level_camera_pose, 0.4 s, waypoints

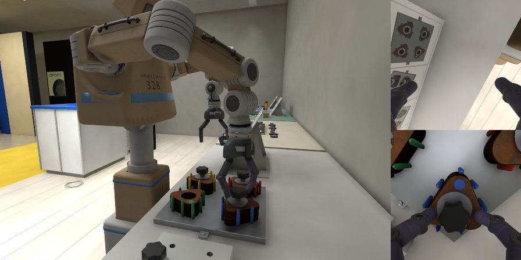R 115 262 561, 0 100 0, 91 0 42, 48, tips 0 -33 146, 0 32 146. L 86 217 1012, 0 100 0, -99 0 -12, 102, tips 0 60 146, 0 -59 147. Base. Camera 352, 0 17 99, 100 0 0
R529566390500600500591500542048t500500500i500500500 L522554503500600500401500488102t500500500i500500500 B500500500

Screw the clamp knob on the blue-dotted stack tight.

R529565390500600501522499598049i500501500 Li500499500
